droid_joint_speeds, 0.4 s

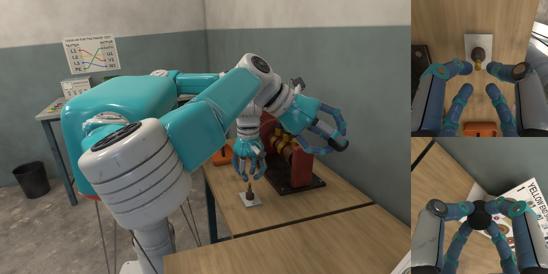R joints 87 82 -59 125 -118 77 -36, 534 -293 275, 79 -3 -62, 14 -97 22, 23, tips 0 -17 121, 17 0 122, 0 19 122, -19 0 122. L joints 100 3 -71 74 -90 92 -29, 379 -126 94, 0 0 -100, -48 -88 0, 28, tips 0 20 124, 20 0 123, 0 -21 123, -20 0 123. Torso joints 338. Base. Camera 320 -767 505, -8 91 -40, 100 6 -8

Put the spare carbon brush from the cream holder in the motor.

[0.00, 0.00, 0.00, 0.00, 0.00, 0.00, 0.00, 0.94, 0.000, 0.000, 0.000, 0.000, 0.000, 0.000, 0.000, 0.000, 0.000, 0.000, 0.000, 0.000, -0.02, 0.00, -0.01, 0.00, -0.01, -0.01, 0.00, 0.78, 0.000, 0.000, 0.000, 0.000, 0.000, 0.000, 0.000, 0.000, 0.000, 0.000, 0.000, 0.000, 0.000, 0.000, 0.000, 0.000]
